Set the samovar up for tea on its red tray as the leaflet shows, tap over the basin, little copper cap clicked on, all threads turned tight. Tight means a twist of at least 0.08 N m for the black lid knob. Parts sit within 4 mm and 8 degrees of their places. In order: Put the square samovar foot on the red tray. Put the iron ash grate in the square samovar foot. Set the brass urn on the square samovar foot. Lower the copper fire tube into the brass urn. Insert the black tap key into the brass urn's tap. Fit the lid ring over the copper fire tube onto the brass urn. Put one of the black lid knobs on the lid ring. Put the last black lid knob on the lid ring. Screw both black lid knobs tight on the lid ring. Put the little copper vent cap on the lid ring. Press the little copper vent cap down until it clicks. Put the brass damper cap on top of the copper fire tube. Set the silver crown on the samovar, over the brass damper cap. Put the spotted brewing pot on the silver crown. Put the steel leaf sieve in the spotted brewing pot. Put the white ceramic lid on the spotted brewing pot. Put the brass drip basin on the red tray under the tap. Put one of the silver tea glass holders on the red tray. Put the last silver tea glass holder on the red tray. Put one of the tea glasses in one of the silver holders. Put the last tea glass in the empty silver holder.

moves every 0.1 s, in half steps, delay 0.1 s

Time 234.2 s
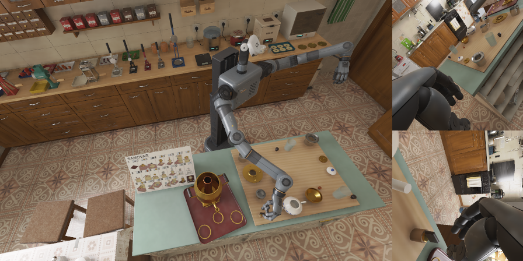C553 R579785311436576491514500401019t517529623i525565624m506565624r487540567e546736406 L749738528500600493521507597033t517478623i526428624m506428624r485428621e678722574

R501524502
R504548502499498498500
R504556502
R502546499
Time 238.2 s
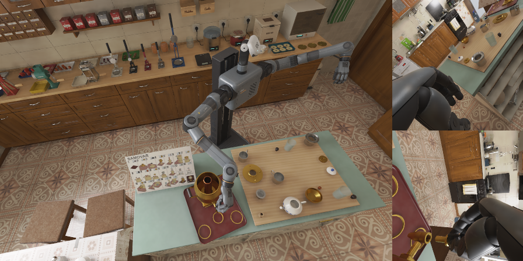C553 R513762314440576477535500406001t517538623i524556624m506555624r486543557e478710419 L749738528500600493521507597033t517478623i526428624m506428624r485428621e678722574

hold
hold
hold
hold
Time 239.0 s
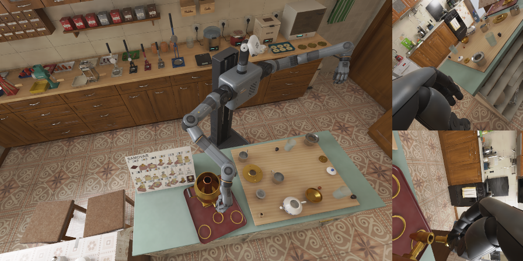C553 R513764314442577473539497408001t517538623i524556624m506555624r486543557e477709420 L749738528500600493521507597033t517478623i526428624m506428624r485428621e678722574

R500518500
R498516501
R500518500
R500522500
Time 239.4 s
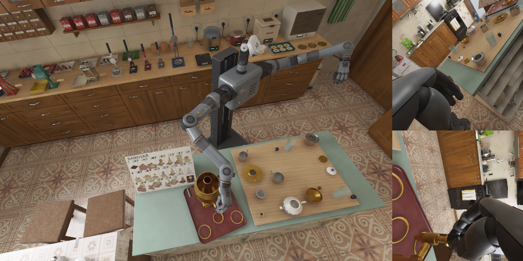C553 R512768314444578471541495409001t517538623i524556624m506555624r486543557e476710421 L749738528500600493521507597033t517478623i526428624m506428624r485428621e678722574

R500522500
R499520498
R500514500
hold
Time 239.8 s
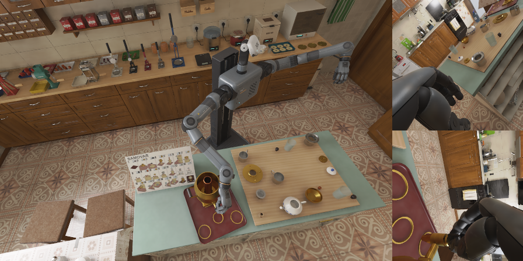C553 R512773314444578471541496409001t517538623i524556624m506555624r486543557e476713420 L749738528500600493521507597033t517478623i526428624m506428624r485428621e678722574

hold
hold
Rt501507498i500496498m500496498
R499498498t499500500i500499500m500499500
Rt500499500i500501500m500501500
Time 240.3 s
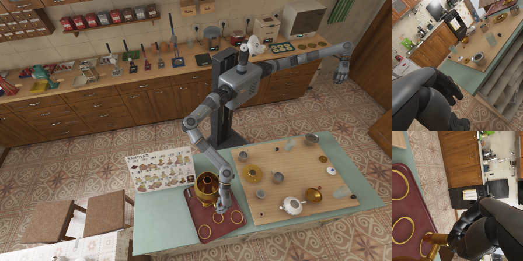C553 R512773314444578471541495409001t517538623i524556624m506555624r486543557e476714420 L749738528500600493521507597033t517478623i526428624m506428624r485428621e678722574

Rt500499500i500502500m500502500
Rt500499500i500503500m500503500
Rt500498500i500503500m500503500
Rt500497500i500503500m500503500
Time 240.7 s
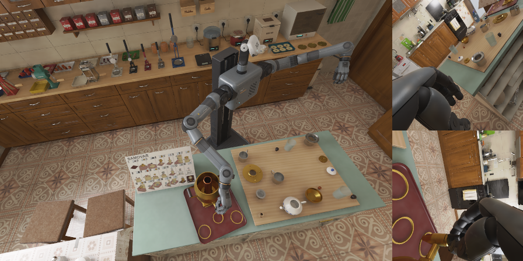C553 R512773314444578471541496409005t517536623i525558624m506557625r486543557e476714420 L749738528500600493521507597033t517478623i526428624m506428624r485428621e678722574

Rm500503500r500499503
Rr500498506
Rt500499500r500497507
Rm500501500r500499506
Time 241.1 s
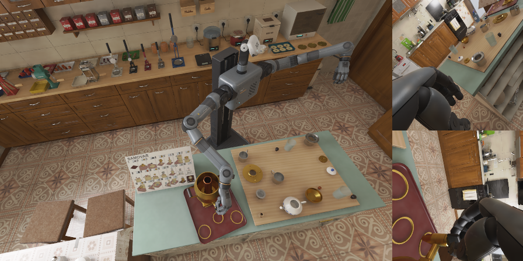C553 R512773314444578471541495409011t517533623i525561624m506561625r487542559e476714420 L749738528500600493521507597033t517478623i526428624m506428624r485428621e678722574

Rr500500504
R500498500r500500503
hold
R501486502
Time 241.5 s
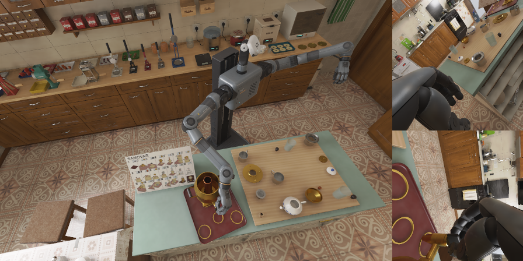C553 R512773314444578471541495409012t517533623i525561624m506561625r487540565e476713420 L749738528500600493521507597033t517478623i526428624m506428624r485428621e678722574

R501470502
R498460501
R498462501
R500472500
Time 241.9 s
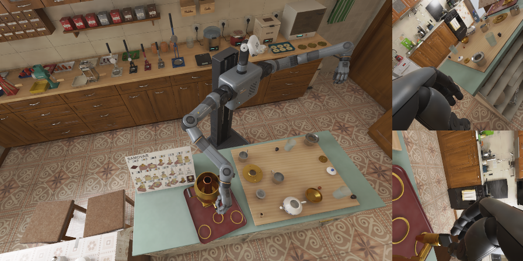C553 R512768314444578471541495409012t517533623i525561624m506562625r487540566e476710421 L749738528500600493521507597033t517478623i526428624m506428624r485428621e678722574

hold
R500496500
hold
hold
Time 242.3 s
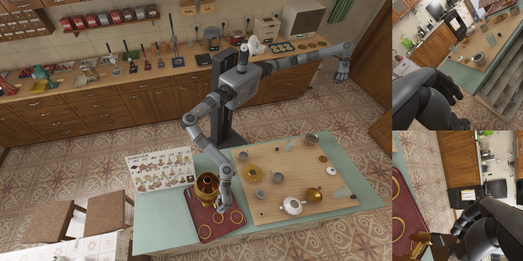C553 R512764314444578471541496409012t517533623i525561624m506562625r487540566e476708421 L749738528500600493521507597033t517478623i526428624m506428624r485428621e678722574

hold
Re494530502
R502502499e495556504
Re496566508
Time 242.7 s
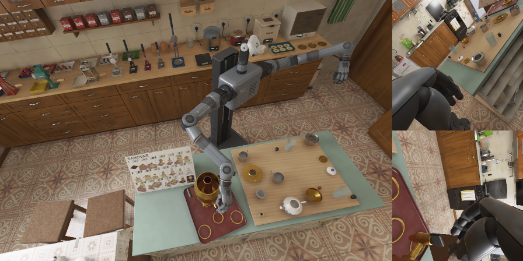C553 R513764315444578471541495409012t517533623i525561624m506562625r487540566e475710421 L749738528500600493521507597033t517478623i526428624m506428624r485428621e678722574

Re502570506
R497498500e506572508
Re512576508
Re521576507
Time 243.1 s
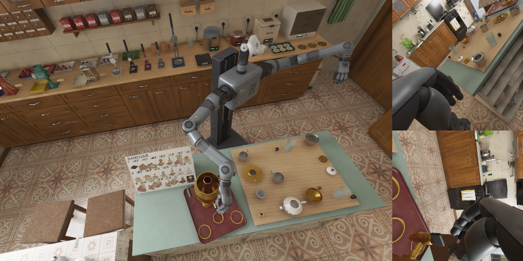C553 R512764314444578471541495409012t517533623i525561624m506562625r487540566e476725423 L749738528500600493521507597033t517478623i526428624m506428624r485428621e678722574

R500502500e527578509
Re535576508
Re538566506
R500500500e523540507
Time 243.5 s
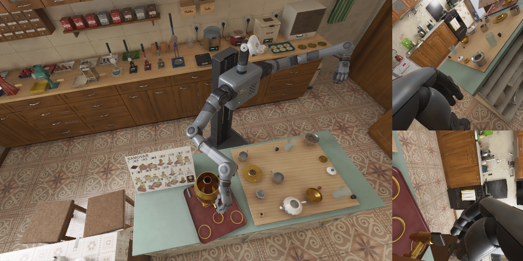C553 R512764314445578471541495409012t517533623i525561624m506562625r487540566e481742425 L749738528500600493521507597033t517478623i526428624m506428624r485428621e678722574

Re510514503
hold
hold
hold
R514480504502488499500t500496500i500504500m500504500
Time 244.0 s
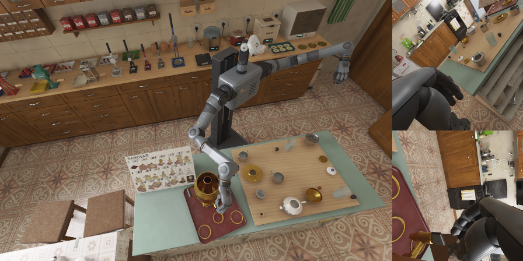C553 R512764314444578471541495409012t517533623i525561624m506562625r487540566e485747425 L749738528500600493521507597033t517478623i526428624m506428624r485428621e678722574

R530468509505474493500t500490500i501510500m500509500
R555486515511454488500t500485500i501515500m500514500
R577516520516436485500t500482500i502517500m500517500
R587532520518428481500t500482500i502517500m500517500
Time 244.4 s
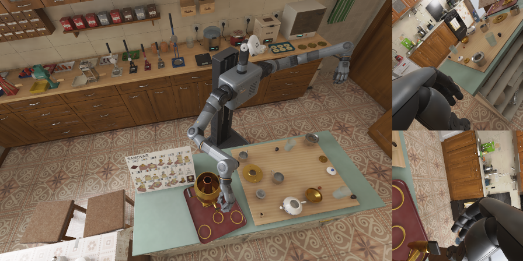C553 R519761316454581464558497418029t516524624i526570625m506570625r487540566e483745426 L749738528500600493521507597033t517478623i526428624m506428624r485428621e678722574

R589536521519426479500
R585534529521424481500
R581536540522424483500
R576536554523424487500
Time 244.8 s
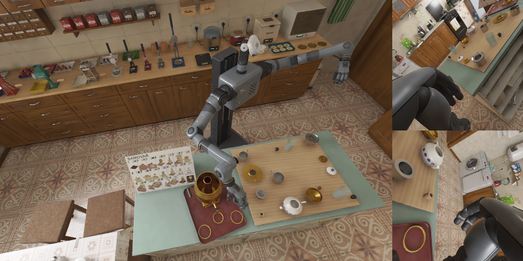C553 R539768321487591460592496460063t516507624i527586625m506586625r487540567e482743425 L749738528500600493521507597033t517478623i526428624m506428624r485428621e678722574

R573536569525424490500
R564534587526424494500
R557536600527426499500
R553536608527428502500
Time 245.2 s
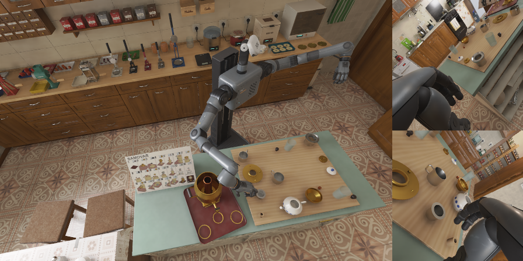C553 R556776336512596477599491515064t516506624i527587625m506587625r487540567e489743420 L749738528500600493521507597033t517478623i526428624m506428624r485428621e678722574

R551536612528428503500
R549540609527430504500
R543542599524438504500
R530546566518458503500
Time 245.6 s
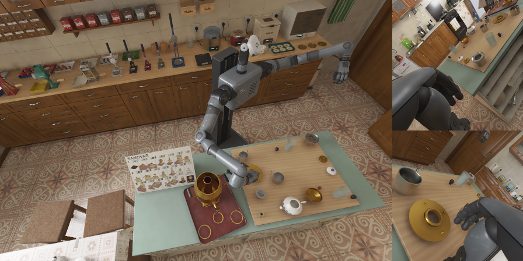C553 R567784361516599502578486561064t516506624i527587625m506587625r487540567e497746416 L749738528500600493521507597033t517478623i526428624m506428624r485428621e678722574

R513546533510478503500
R503532510
R500512503
hold
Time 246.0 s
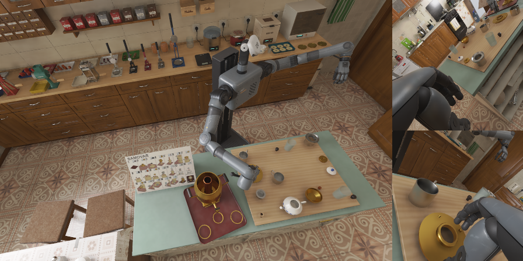C553 R571792370512598513564482574064t516506624i527587625m506587625r487540567e503749416 L750738528500600493521507597033t517478623i526428624m506428624r485428621e678722574

hold
hold
R500514500
R501528502
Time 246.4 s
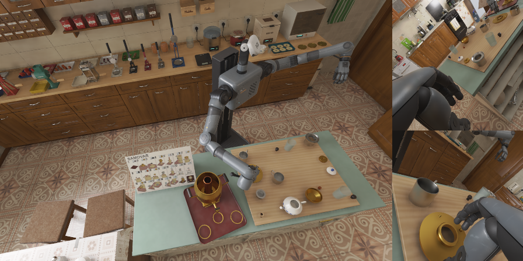C553 R571793370512598513565482574064t516506624i527587625m506587625r487540567e502749416 L749738528500600493521507597033t517478623i526428624m506428624r485428621e678722574

R501530502
R500528500
R500528500
R500526500
